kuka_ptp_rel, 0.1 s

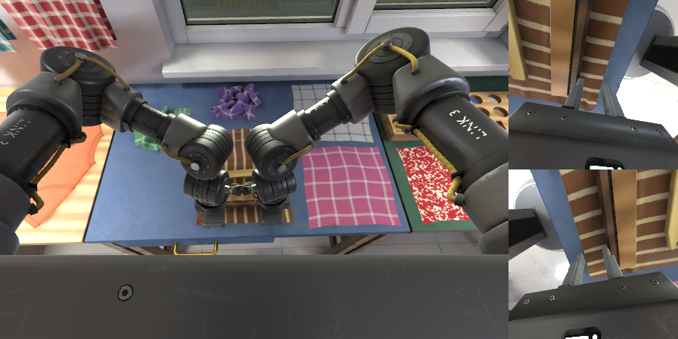R joints 79 -2 -122 111 -64 -21 108, 333 -40 806, 1 0 -100, 100 5 1, 34. L joints 75 9 -117 117 -70 -27 110, 327 95 807, 0 0 -100, -100 -4 0, 34. Torso joints 797. Base. Head 0 62. Camera 115 0 1473, 47 0 -88, 0 -100 0

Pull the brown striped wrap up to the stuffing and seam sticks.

R: PTP_REL {A1 -0.50, A2 0.00, A3 -0.25, A4 -0.53, A5 0.26, A6 -0.31, A7 -0.48}
R: GRIP(30.3)
L: PTP_REL {A1 -0.53, A2 -0.11, A3 -0.16, A4 -0.80, A5 0.33, A6 -0.28, A7 -0.66}
L: GRIP(29.9)
